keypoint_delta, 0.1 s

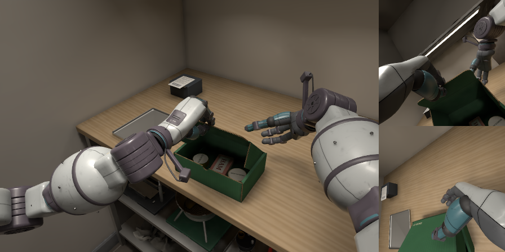R 192 513 702, -81 46 36, 58 66 47, 90, tips 21 2 154, 30 113 155, 6 113 155. L 24 424 631, 39 64 66, -39 77 -51, 0, tips 23 -47 153, 31 -64 155, 6 -65 154. Base. Camera 660, -3 56 83, 100 5 0

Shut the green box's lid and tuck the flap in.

R483521544498478470467492466t500500500i500500500m500500500 L500500501500501500500501500t502477491i497518492m500505498 B500500500
